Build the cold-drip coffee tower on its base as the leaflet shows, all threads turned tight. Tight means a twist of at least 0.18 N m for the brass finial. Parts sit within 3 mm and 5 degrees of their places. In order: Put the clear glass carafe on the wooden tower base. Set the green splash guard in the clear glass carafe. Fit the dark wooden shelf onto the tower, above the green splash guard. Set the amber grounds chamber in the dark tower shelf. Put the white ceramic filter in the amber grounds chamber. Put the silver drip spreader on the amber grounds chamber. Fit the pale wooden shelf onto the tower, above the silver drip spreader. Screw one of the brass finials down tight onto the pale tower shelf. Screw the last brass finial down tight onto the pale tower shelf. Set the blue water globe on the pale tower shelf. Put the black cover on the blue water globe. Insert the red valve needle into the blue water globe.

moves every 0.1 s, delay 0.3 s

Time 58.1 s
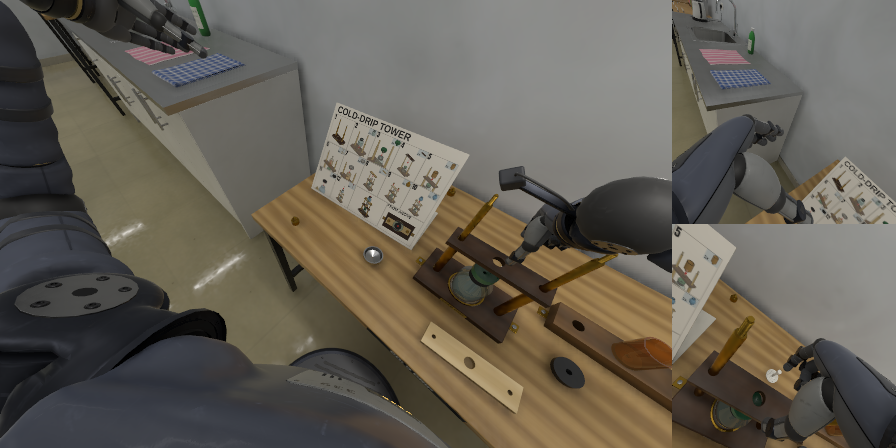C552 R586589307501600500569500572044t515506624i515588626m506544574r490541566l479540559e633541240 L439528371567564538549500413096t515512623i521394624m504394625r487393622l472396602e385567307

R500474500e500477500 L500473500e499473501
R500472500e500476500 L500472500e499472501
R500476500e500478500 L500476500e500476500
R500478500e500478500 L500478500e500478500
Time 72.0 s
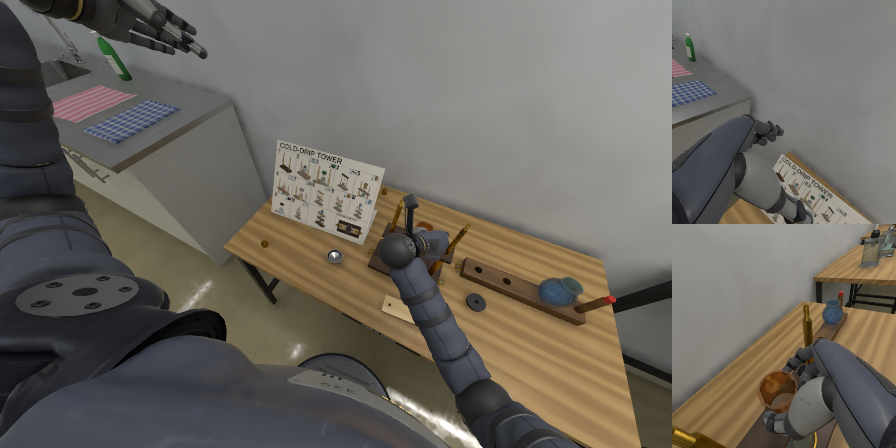C552 R562629342511569571599499485036t516512624i515581626m506545563r490543556l478542551e566626246 L438528371567564538549500413096t515512623i521394624m504394625r487393622l472396602e385567307

R493480490497491500500i500490500
R492483498495488501500t500511500i500489500l500500501
R491485504494486501500t501503499i501494499
R490486507494484500500t500499500i500496500
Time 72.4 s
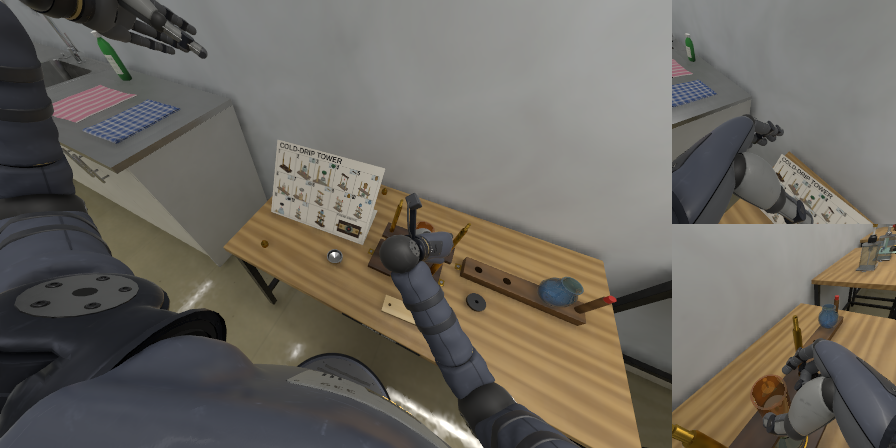C552 R560622337509570570599499488033t515514624i515580626m506543573r490540565l479539558e567626245 L438528371567564538549500413096t515512623i521394624m504394625r487393622l472396602e385567307

R490488508494483499500t500499500i500496499e511493512
R492490510494483499500t501509499i501489498m500500498r500500498l500500499
R496492512493483499500t500502500i500499500m499500500r499500500l501500500
R500494514493483498500t500505499i500496499r500500499
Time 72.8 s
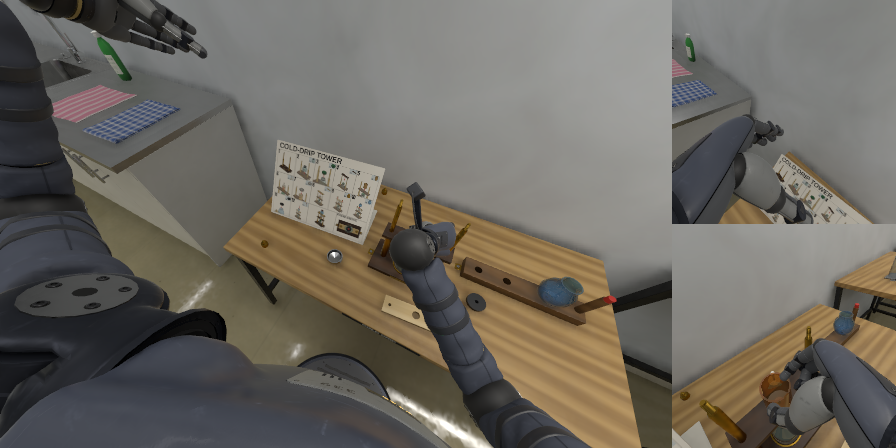C552 R556616338495576565600500508020t515522624i516571625m506543574r490540566l479539560e569625248 L438528371567564538549500413096t515512623i521394624m504394625r487393622l472396602e385567307

R504496515494483498500t499499501i499505501m500500501r500500501l500500501
R508499516494483498500e520488509
R511501517494483497500e527484509
R515502518494483496500t500499500e528483509
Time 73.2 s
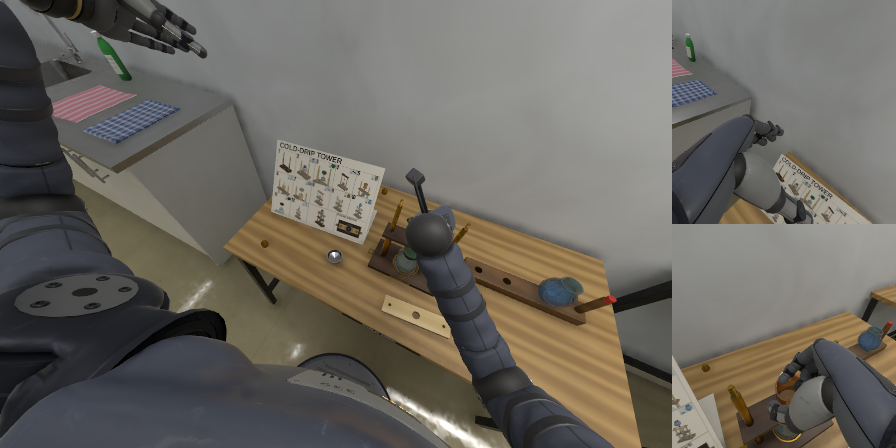C552 R553612342482582554594499533014t515525624i516566625m506543574r490540566l479539559e574621253 L438528371567564538549500413096t515512623i521394624m504394625r487393622l472396602e385567307

R518503519494483496500
R522505520495483496500
R524506521495484495500
R526508522495484495500
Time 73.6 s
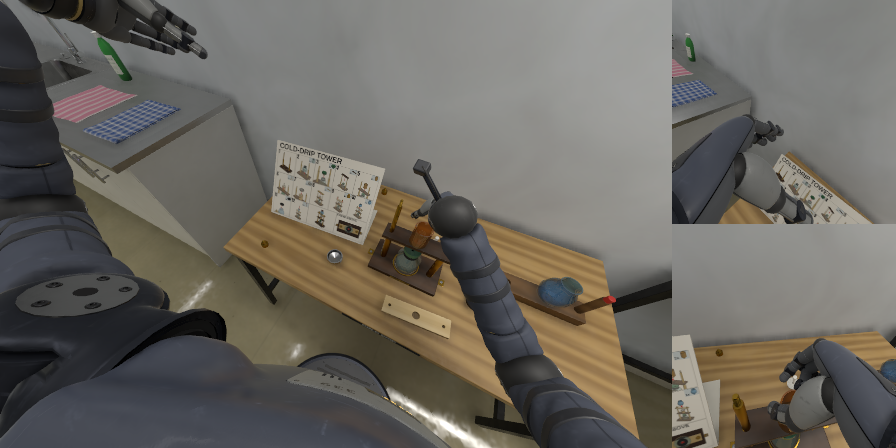C552 R557613349473588540583499556016t515525625i515568625m506543574r490540566l478539560e584615257 L438528371567564538549500413096t515512623i521394624m504394625r487393622l472396602e385567307

R527510522496483495500
R527512520496483494500
R526514518496484494500
R525516516497484494500
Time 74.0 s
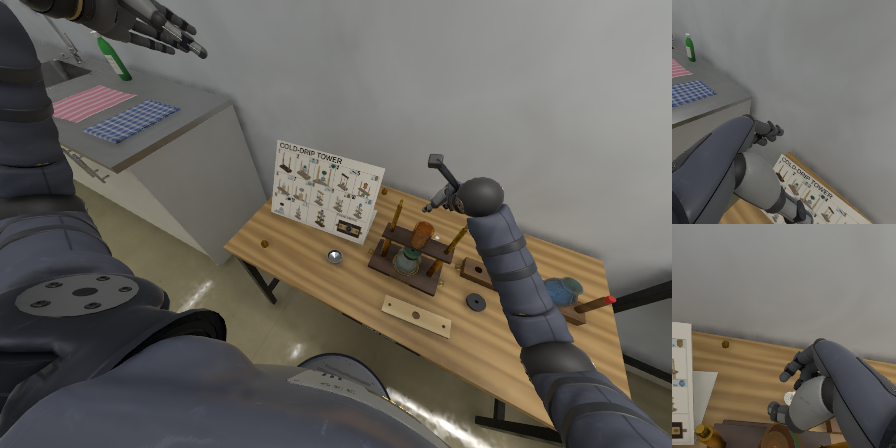C552 R567616358472592525566500575016t515524624i515568625m506543574r490540566l478539560e593608261 L438528371567564538549500413096t515512623i521394624m504394625r487393622l472396602e385567307

R522518515498483493500
R520522512498483493500
R519525509498484493500
R517528506498484493500
